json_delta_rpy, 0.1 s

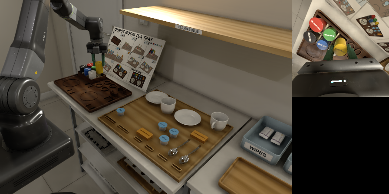R 594 245 969, 0 -1 -100, 63 -77 0, 41. Base. Camera -119 -700 1459, 66 54 -52, 65 -76 4

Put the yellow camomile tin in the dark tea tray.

{"arm": {"position": {"x": 0.1, "y": 0.1, "z": -3.0}, "rotation": {"roll": 0.2, "pitch": 0.2, "yaw": 0.0}, "grip": 0.29}}
